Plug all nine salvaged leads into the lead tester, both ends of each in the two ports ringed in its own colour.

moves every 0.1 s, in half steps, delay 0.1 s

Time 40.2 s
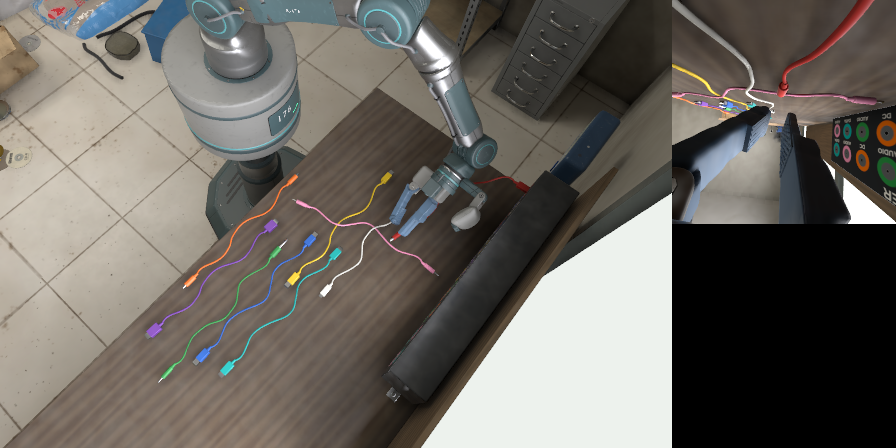C567 R540751349437547438563484424019e526648416

R497518501
R497538501502500501500
R497542501
R497532501
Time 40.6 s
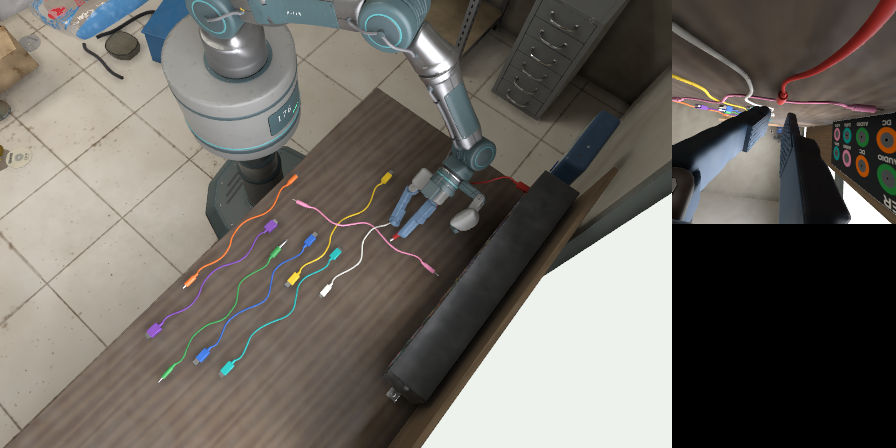C567 R540757349437547438563485424019e527653416

R497518501
hold
hold
hold
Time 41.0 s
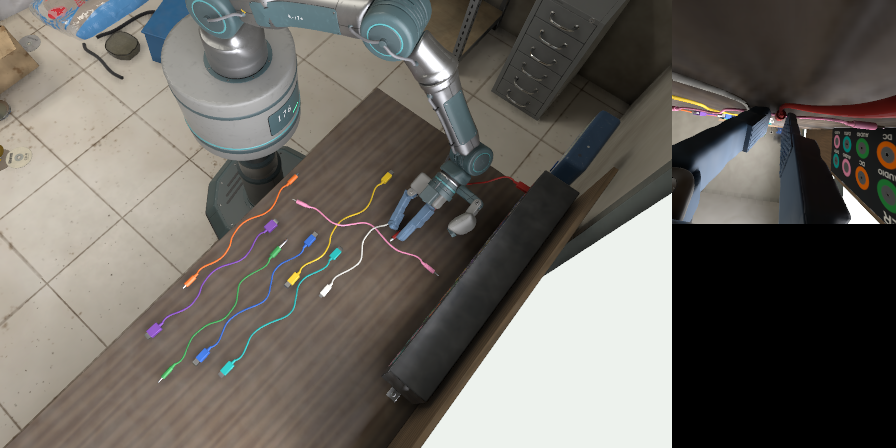C567 R540760349437547438563486424019e528655415

R497502501499500497490
hold
hold
hold
R500500500500500500497
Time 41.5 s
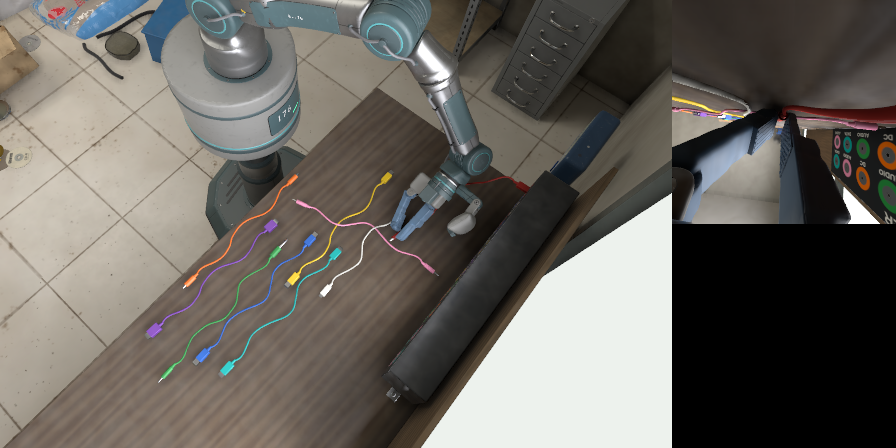C567 R540760349437547438563485424010e528655415

hold
hold
hold
R500480500501496498500
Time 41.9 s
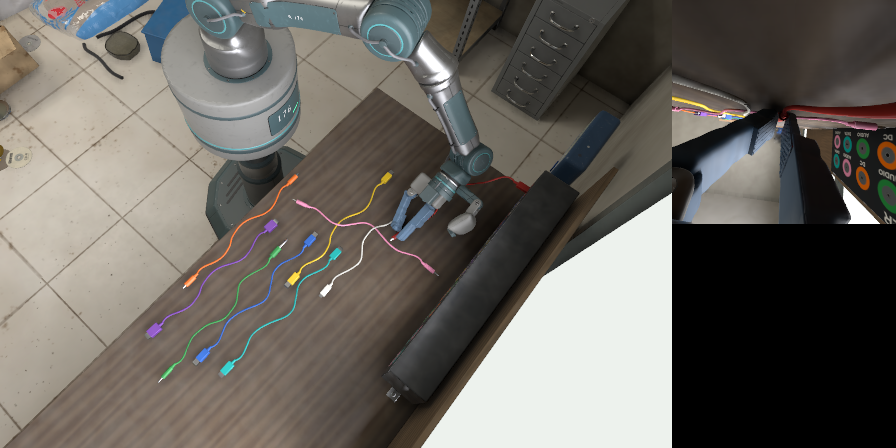C567 R540760349437547438563485424009e528655415

R502460501502490496500
R512446503504472495500
R520448505507452495500
R528458507509438493500
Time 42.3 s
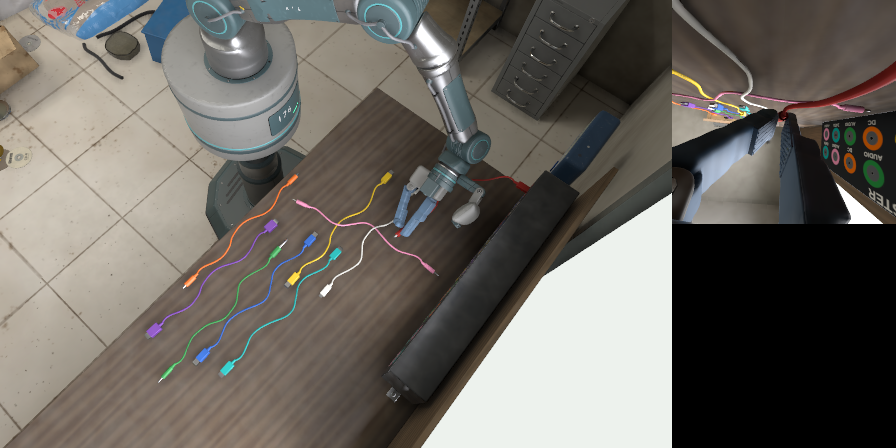C567 R543751349452551428577485438009e524640419

R533468510509432494500
R538472513511428497500
R541474517512426499500
R546478523509426500500
